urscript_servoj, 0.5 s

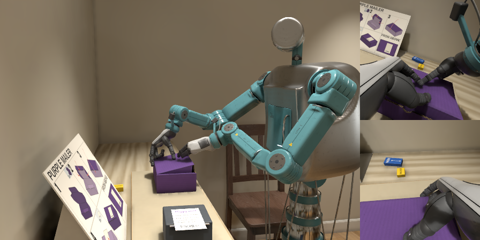R joints 51 22 -41 86 38 -78 80, 593 -107 98, -5 60 -80, 82 -43 -37, 59, tips 10 -5 123, 15 95 125, 7 44 74. L joints 39 7 -66 104 -19 -74 126, 506 -88 126, 46 -68 -57, -83 -56 1, 11, tips 16 -29 124, 15 -67 126, 7 -44 74. Torso joints 311. Base. Camera 716 1152 456, -15 -98 -15, -99 16 0
servoj([0.8966, 0.3864, -0.7113, 1.5029, 0.6581, -1.3641, 1.3969]) # right
rq_move(98) # right
set_thumb([0.010, -0.005, 0.123]) # right
set_index([0.015, 0.095, 0.125]) # right
set_middle([0.007, 0.044, 0.074]) # right
servoj([0.6862, 0.1211, -1.1585, 1.8100, -0.3384, -1.2964, 2.2078]) # left
rq_move(225) # left
set_thumb([0.016, -0.029, 0.124]) # left
set_index([0.015, -0.067, 0.126]) # left
set_middle([0.007, -0.044, 0.074]) # left
set_torso([0.311])
set_base([0.000, 0.000, 0.0000])

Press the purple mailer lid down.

servoj([0.9689, 0.3777, -0.6894, 1.5124, 0.6903, -1.4450, 1.3973]) # right
rq_move(104) # right
set_thumb([0.015, -0.002, 0.124]) # right
set_index([0.015, 0.094, 0.125]) # right
set_middle([0.007, 0.044, 0.073]) # right
servoj([0.6421, 0.1306, -1.1901, 1.7345, -0.4025, -1.2138, 2.2747]) # left
rq_move(227) # left
set_thumb([0.014, -0.029, 0.124]) # left
set_index([0.015, -0.065, 0.125]) # left
set_middle([0.006, -0.044, 0.074]) # left
set_base([0.000, 0.000, -0.0006])
